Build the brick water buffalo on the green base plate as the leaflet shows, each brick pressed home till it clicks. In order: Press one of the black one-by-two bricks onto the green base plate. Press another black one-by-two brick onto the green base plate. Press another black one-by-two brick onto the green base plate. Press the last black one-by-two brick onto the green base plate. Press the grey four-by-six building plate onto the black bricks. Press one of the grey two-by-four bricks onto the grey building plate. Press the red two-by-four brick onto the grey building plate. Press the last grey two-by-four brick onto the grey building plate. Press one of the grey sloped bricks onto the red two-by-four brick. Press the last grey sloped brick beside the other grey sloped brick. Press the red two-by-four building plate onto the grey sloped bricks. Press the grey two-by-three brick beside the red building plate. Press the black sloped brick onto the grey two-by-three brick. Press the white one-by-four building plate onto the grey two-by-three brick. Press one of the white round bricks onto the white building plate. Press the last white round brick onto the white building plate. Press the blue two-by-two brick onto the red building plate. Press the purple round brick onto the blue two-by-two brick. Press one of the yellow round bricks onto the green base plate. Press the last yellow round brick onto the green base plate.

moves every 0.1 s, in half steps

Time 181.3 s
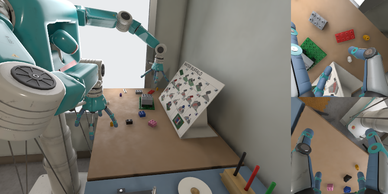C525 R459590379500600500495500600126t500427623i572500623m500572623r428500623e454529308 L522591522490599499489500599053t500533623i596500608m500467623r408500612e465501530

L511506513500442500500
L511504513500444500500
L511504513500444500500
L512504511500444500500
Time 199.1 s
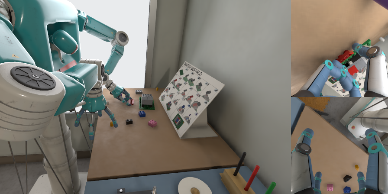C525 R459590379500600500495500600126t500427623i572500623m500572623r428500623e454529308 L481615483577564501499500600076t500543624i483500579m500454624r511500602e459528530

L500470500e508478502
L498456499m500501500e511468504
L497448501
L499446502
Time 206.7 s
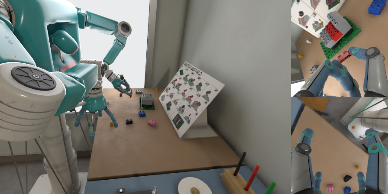C525 R459590379500600500495500600126t500427623i572500623m500572623r428500623e454529308 L481600484576565501501500400059t500533622i483500579m500461624r511500602e464515530

L507516492501500487500e492540493
L513534484500500475500e484574489
L513542484499500469500e474590485
L514540487500498470500e476578482
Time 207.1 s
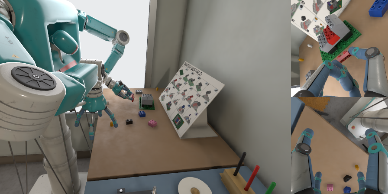C525 R459590379500600500495500600126t500427623i572500623m500572623r428500623e454529308 L484606481585552501501500400059t500533622i483500579m500461624r511500602e460527528

L507530492501500482500
L500518496
L498510499
L499504502
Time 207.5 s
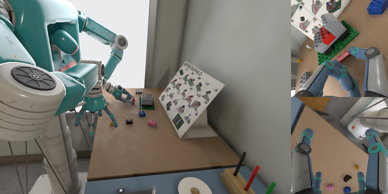C525 R459590379500600500495500600126t500427623i572500623m500572623r428500623e454529308 L485611480589545501501500400059t500533622i483500579m500461624r511500602e458534525

L499500502
hold
L498498499
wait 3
Lt500516500m500487500
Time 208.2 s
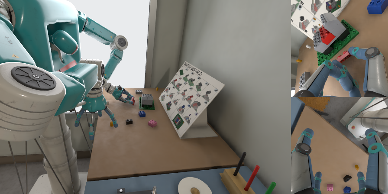C525 R459590379500600500495500600126t500427623i572500623m500572623r428500623e454529308 L485612480589546501501500400060t500534622i483500579m500461624r511500602e458534525

Lt500527498m500482499
Lt500529498m500481499
Lt500509500m500494499
Lt500494502m500504499
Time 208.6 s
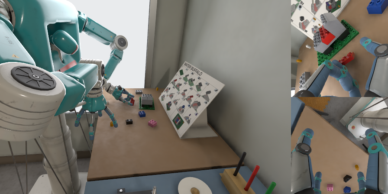C525 R459590379500600500495500600126t500427623i572500623m500572623r428500623e454529308 L485612480589546501501500400100t500558621i483500579m500445624r511500602e458534525

Lt500488502m500507499
hold
Lt500496501m500503500
hold
hold
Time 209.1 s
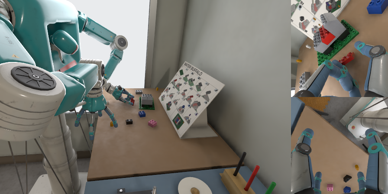C525 R459590379500600500495500600126t500427623i572500623m500572623r428500623e454529308 L485612480589546501501500400084t500548623i483500579m500451623r511500602e458534525

L495488502
L488474500
L481458501e493492526
L478448499e489492533
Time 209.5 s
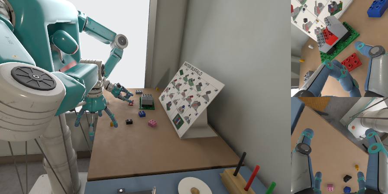C525 R459590379500600500495500600126t500427623i572500623m500572623r428500623e454529308 L483608480589546501501500400083t500548623i483500579m500452623r511500602e458533528

L484464500
hold
hold
hold
